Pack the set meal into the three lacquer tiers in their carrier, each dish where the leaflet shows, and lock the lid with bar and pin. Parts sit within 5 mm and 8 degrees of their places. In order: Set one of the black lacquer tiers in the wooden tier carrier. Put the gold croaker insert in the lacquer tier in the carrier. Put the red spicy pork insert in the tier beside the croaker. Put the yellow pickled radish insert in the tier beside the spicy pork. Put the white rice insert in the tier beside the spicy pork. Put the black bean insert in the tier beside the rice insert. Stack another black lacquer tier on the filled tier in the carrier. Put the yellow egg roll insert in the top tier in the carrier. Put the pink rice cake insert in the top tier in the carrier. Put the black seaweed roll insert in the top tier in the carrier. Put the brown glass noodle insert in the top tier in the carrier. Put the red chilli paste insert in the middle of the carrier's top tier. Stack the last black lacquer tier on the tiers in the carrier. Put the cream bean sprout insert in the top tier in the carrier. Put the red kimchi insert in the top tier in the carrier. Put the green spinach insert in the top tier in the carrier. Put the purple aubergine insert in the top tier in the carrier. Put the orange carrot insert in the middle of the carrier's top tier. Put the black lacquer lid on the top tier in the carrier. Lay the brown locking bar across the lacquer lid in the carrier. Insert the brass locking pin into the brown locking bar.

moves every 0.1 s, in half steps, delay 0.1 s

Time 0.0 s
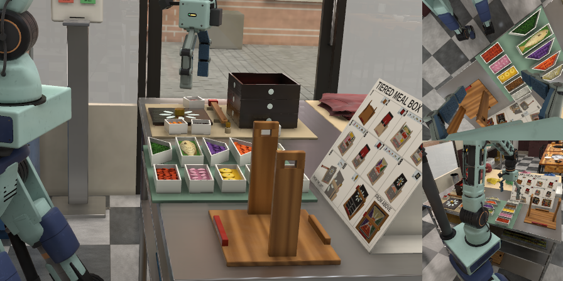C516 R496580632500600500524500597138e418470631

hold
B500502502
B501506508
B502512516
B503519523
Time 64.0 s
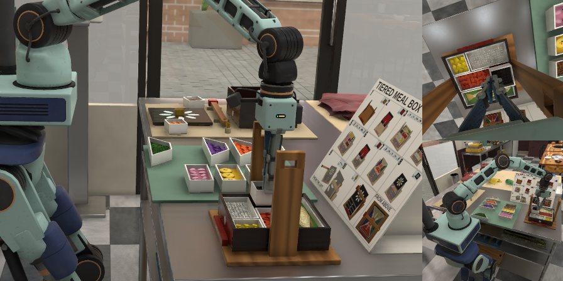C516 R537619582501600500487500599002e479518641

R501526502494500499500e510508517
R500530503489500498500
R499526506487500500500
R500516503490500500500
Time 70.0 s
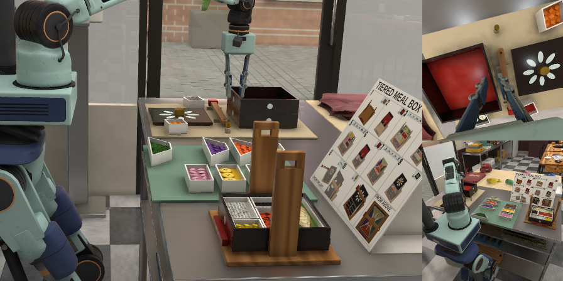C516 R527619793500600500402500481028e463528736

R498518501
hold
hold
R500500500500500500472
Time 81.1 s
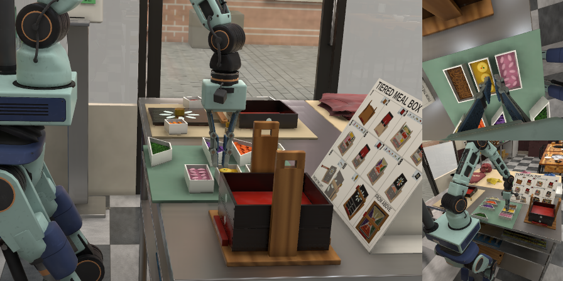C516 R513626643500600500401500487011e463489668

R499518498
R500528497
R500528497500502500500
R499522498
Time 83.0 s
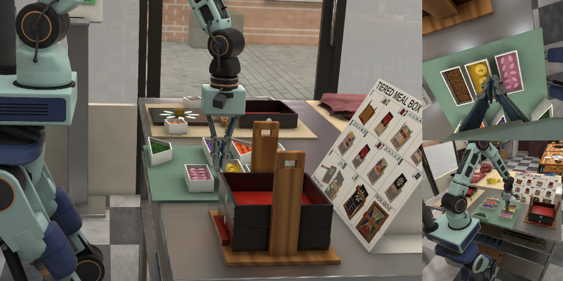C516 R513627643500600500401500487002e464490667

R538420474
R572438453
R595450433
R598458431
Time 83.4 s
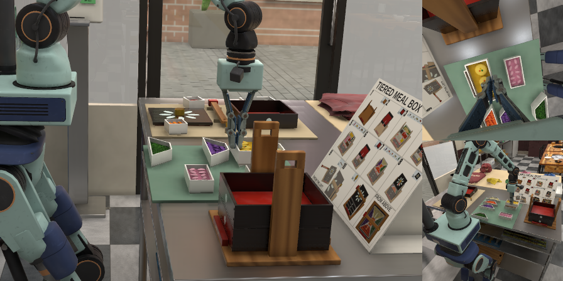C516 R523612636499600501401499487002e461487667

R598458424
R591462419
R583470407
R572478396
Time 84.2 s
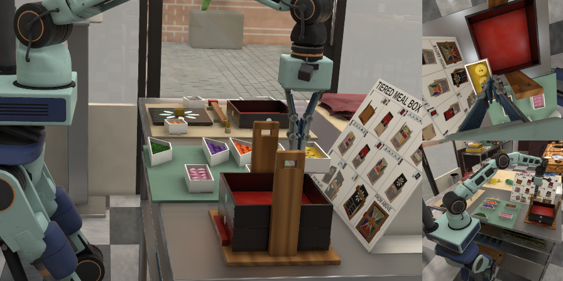C516 R550602594499600501401499487002e478517642

R464508435
R475504464e494496492
R488500484
hold
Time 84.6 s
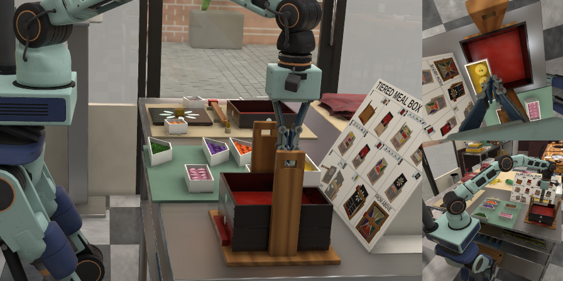C516 R544604582500600501401500487002e476518635

hold
hold
R503508500
R504516502
R504520505
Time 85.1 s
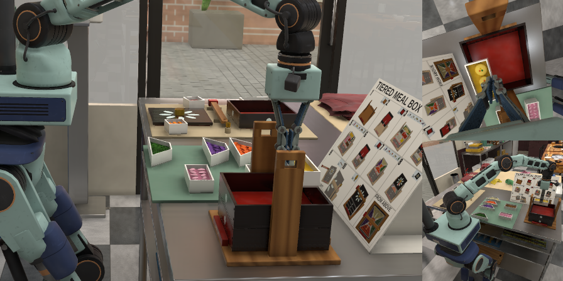C516 R544605582500600500401500487002e476519635

R503520508
R504532505499500498500
R501544502
R500542500
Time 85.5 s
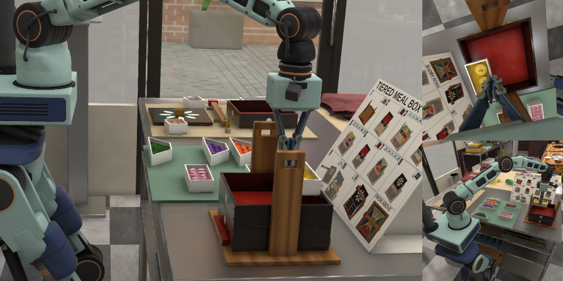C516 R545610583500600500401500487002e477520635

R500528500
R500516500
hold
hold
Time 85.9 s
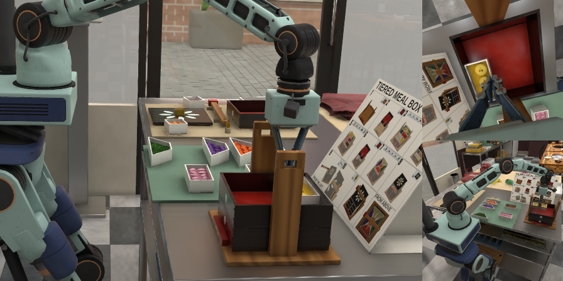C516 R545617583500600500401500487002e478523635

R500500500500500500510
R500500500500500500505
hold
hold
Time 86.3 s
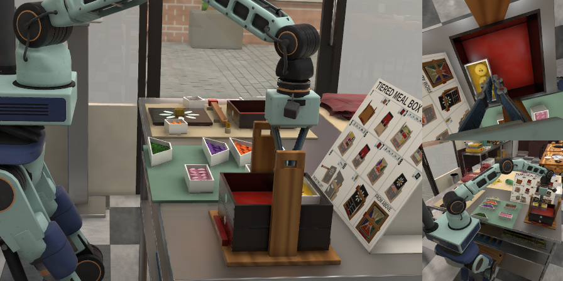C516 R545617583500600500401500487010e478523635

R500500500
R500488500
R496476501
R474468502
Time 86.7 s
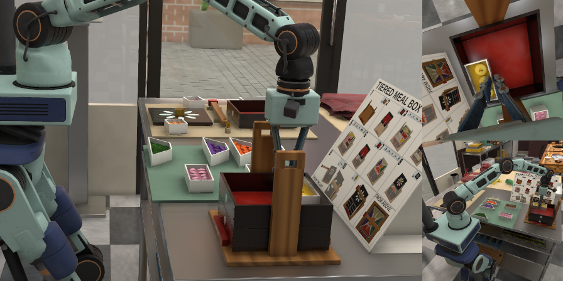C516 R545616583500600500401500487011e478522635

R445468504
R416470508
R396476515
R396482538
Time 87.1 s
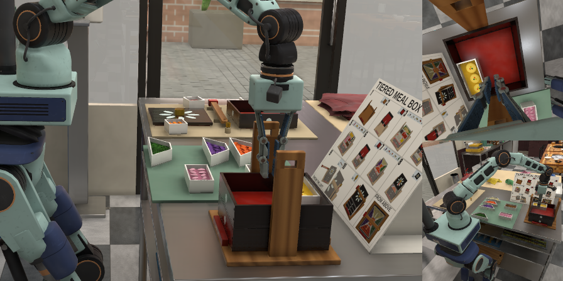C516 R533610584501600500401501487011e471508638

R405490567500500503500e450420553
R433504593
R459518611
R475532616
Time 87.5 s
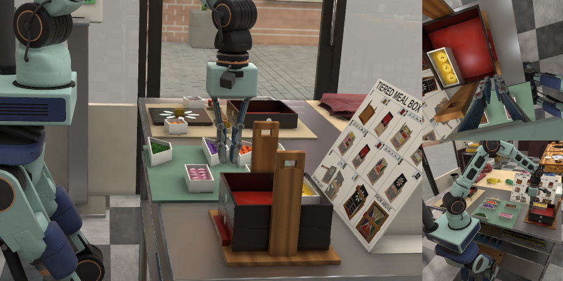C516 R514608597501600499401501487011e460491648

R482544616
R485550614
R487552610501498502500e510498547
R489548601
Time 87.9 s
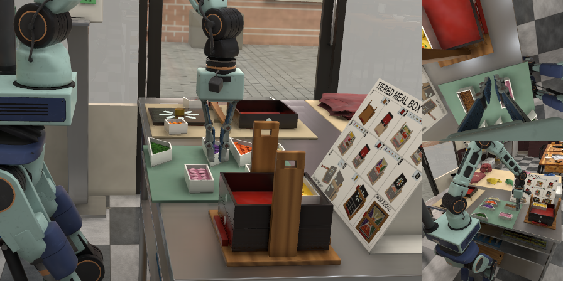C516 R509616621501600499401500487011e457486659

R491540587
R494526559
R496518538
R498510517
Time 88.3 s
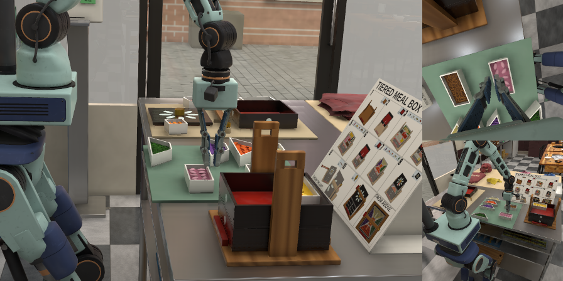C516 R508625640500600499401500487011e460486667

R498502504
hold
hold
R500512500
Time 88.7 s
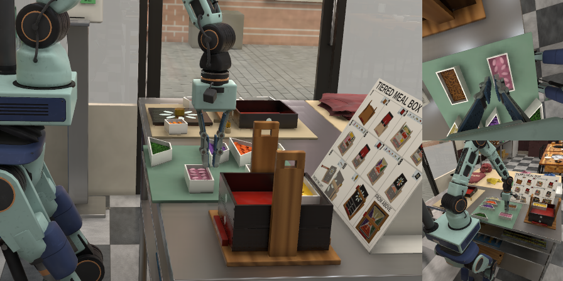C516 R507626642500600499401500487011e460487667

R500524500
R500530500
R500524500
R500514500
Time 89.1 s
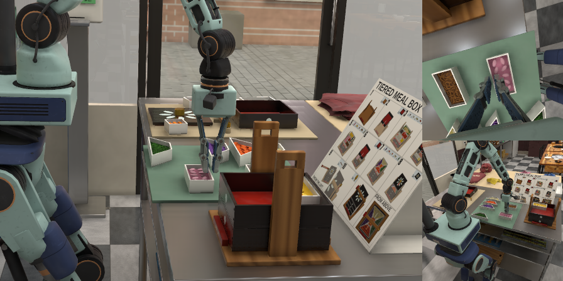C516 R507630642500600500401500487011e463489666

hold
hold
R500500500500502500489
hold
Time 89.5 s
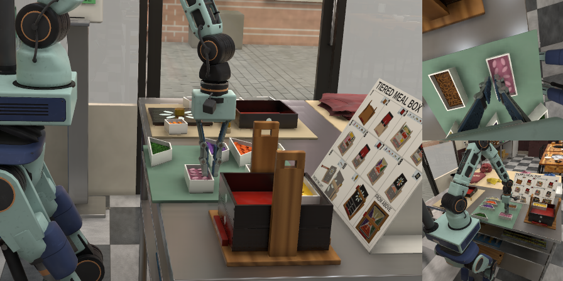C516 R507632642500600500401500487011e464490666

hold
hold
hold
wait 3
R500486500
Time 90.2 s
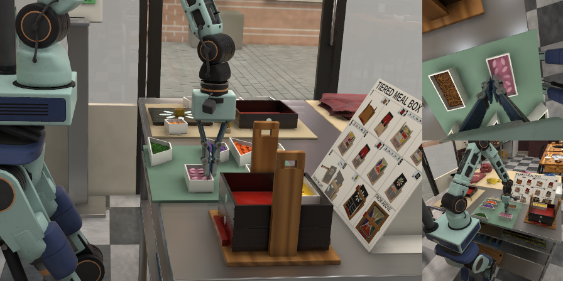C516 R507632642500600500401500487002e464490666

R500470500
R500444500
R501426494500502500500
R501430472500518500500
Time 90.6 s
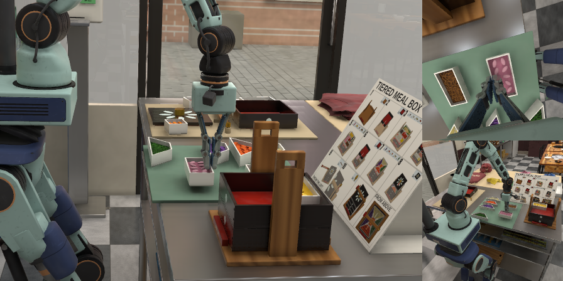C516 R507626642500600500401500487002e459486667

R504444445501534502500
R504454419501546502500e497500490
R505460404500552500500
R507464400500552500500
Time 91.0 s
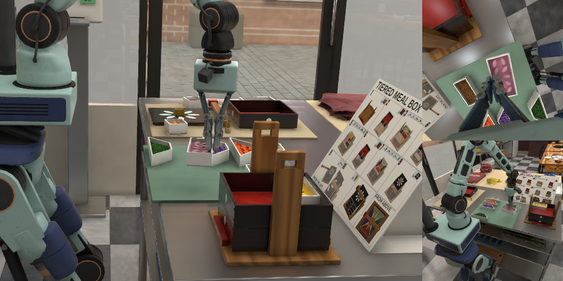C516 R508612631500600500401500510002e454482666

R507468392498552501500
R507470390498554501500
R508472391497554500500
R510476390497554500500
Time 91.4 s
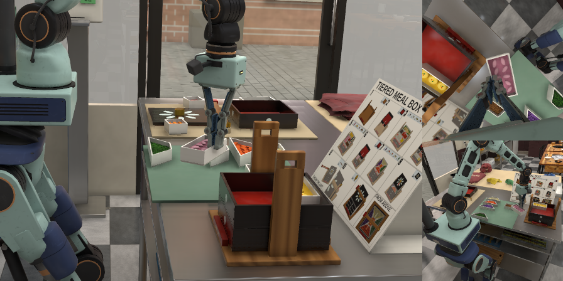C516 R509605609499600501412499548002e458486659

R512482393500552500500
R520490397500552500500e540552453
R528498404497552500500
R544506429497552500500
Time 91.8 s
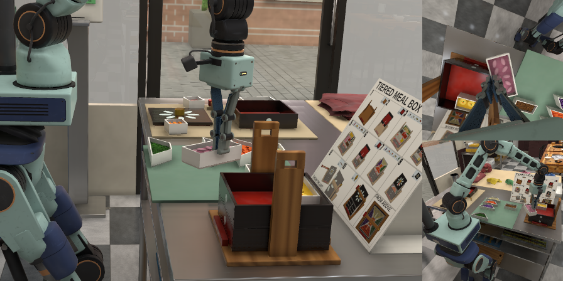C516 R512601585499600501438499579002e465495649

R559510458499552498500
R566512498499546498500
R565512526497540500500
R548510531497528500500
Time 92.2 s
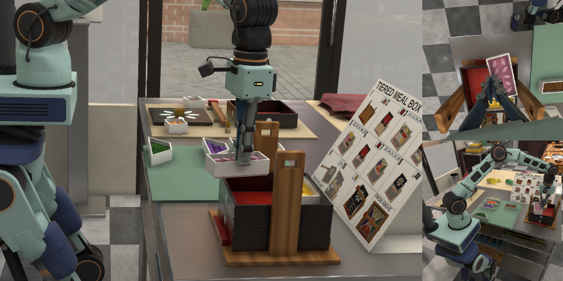C516 R523603576499600501472499596002e473508642

R530506523500518500500
R510502507502508499500
R502500503
hold
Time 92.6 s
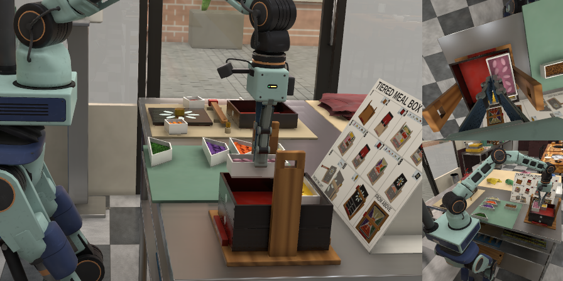C516 R531604580499600500487500599002e476512645

hold
R498506501502502499500
R497514502
R494518505
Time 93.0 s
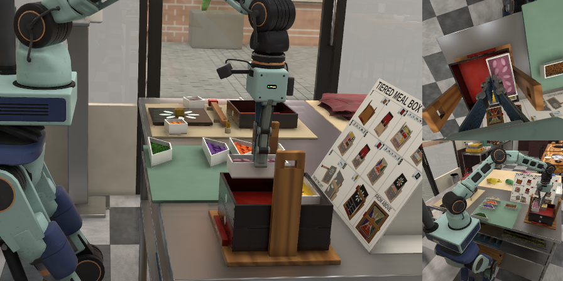C516 R531605580500600500487500599002e476511645

R494520505
R495530504
R497542502
R500542500
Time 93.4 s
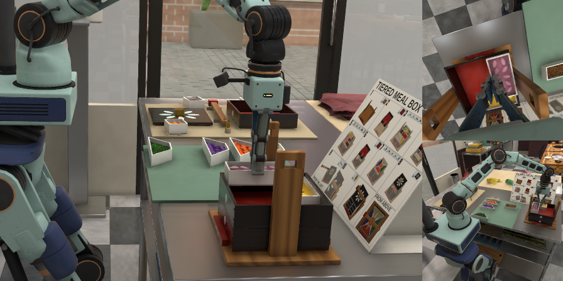C516 R529610581500600501487499599002e477512645

R500532500e510518500
R500516500
hold
R500500500
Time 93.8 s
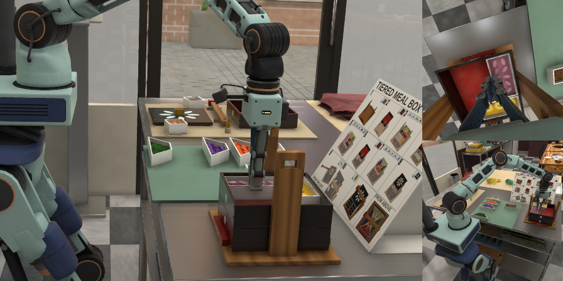C516 R529617581500600501487499599002e479515645

hold
R500500500500500500510
R500500500500500500505
hold
hold
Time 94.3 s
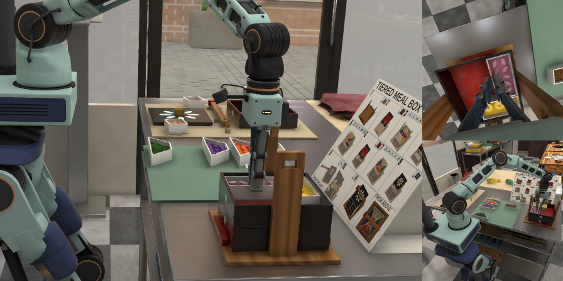C516 R529617581500600500487500599014e479515645

R500502500
hold
hold
hold
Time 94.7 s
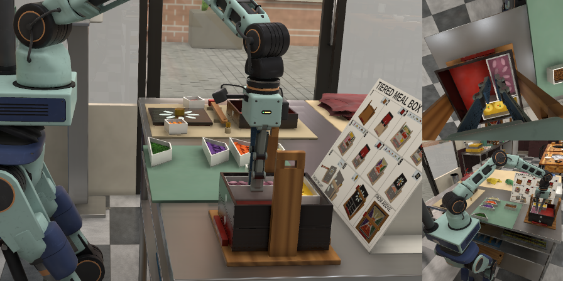C516 R529617581500600501487499599011e479515645

R500498500
R500486500
R494472502
R472462516500498497500
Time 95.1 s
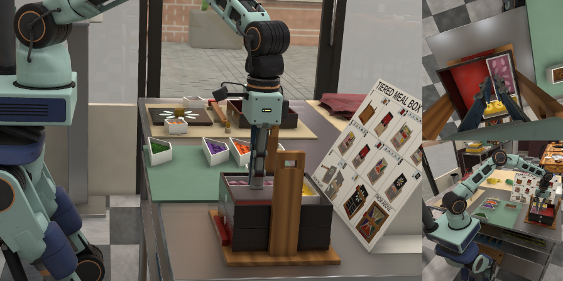C516 R529615581500600501487499599011e478515645

R448462537500496497500
R443468570500496497500
R455480604500496497500
R479490621e464440579
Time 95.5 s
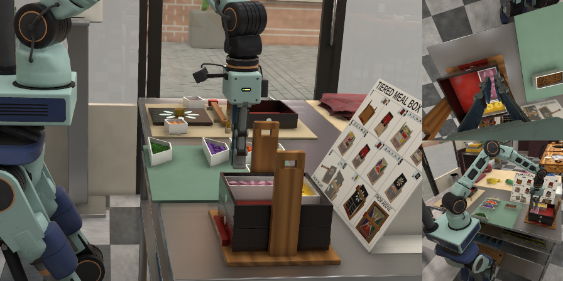C516 R519608592503600501485500599011e471501653

R496496631502498499500e474456579
R511504627502496499500e478470571
R516508628502496499500
R519510628502498499500
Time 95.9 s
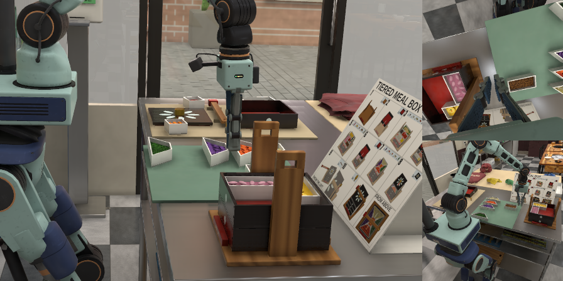C516 R519608620505600501483500599011e464490669

R521510632502498499500
R523510628502498499500
R522510626500498497500e488498561
R523510630500496497500e488502561
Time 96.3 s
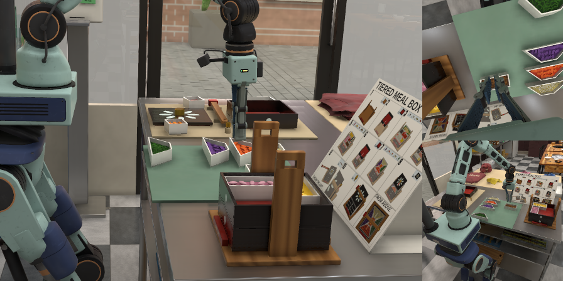C516 R524610648506600501482500598011e460487682

R523510630e490506557
R525510626503498498500e491510554
R522512626502498496500
R523512628
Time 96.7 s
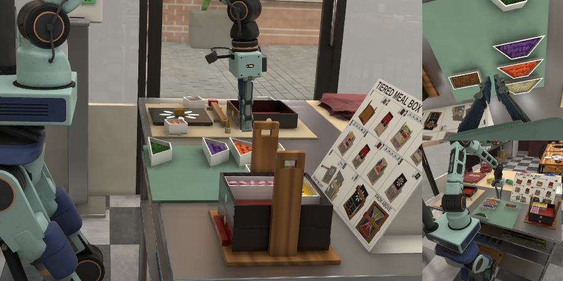C516 R529612676508600502480500598011e458488696

R525510629500496497500
R522510626
R522510626503498498500
R525512629502498496500e498532557
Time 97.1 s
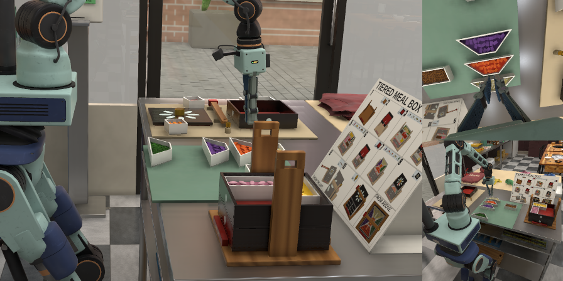C516 R534614704509600502478500598011e457493708

R523512628502498496500e497536560
R523510628502496496500e499540556
R525510626e502546553
R524512625502498496500e504550549
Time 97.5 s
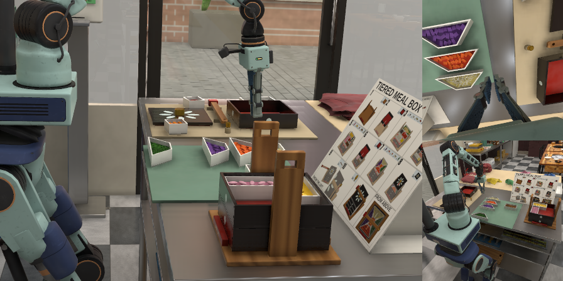C516 R540617732511599502476500597011e457501721

R523512628e505556546
R524512625502498496500e508564544
R524512622502496496500e514570539
R523514618e517576532
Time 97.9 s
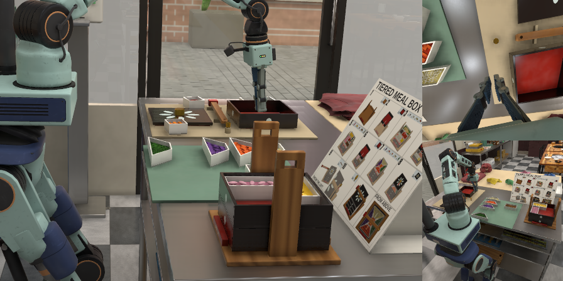C516 R545619759513599503474501597011e458514732

R521514604503498498500e522578523
R515510574
R511506542
R506500518
